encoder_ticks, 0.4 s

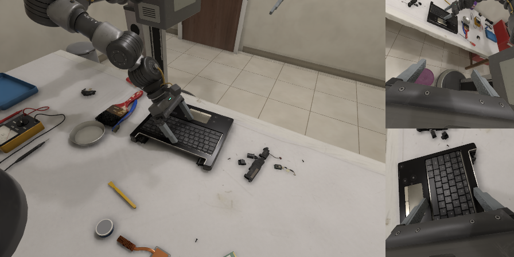R joints 32 96 -55 111 -31 -10 -82, 451 -580 43, 58 4 -81, 6 -100 0, 110. L joints 94 30 -70 99 -65 36 -90, 484 28 289, -26 -74 -62, -95 8 30, 110. Torso joints 564. Camera 704 -1018 535, -31 64 -70, 88 47 4
2409,3141,1418,3315,1697,1930,1119,110,3117,2391,1256,3172,1309,2454,1019,110,564

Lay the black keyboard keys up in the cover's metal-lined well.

2439,3163,1423,3336,1664,1942,1138,110,3116,2391,1256,3174,1310,2453,1019,110,565
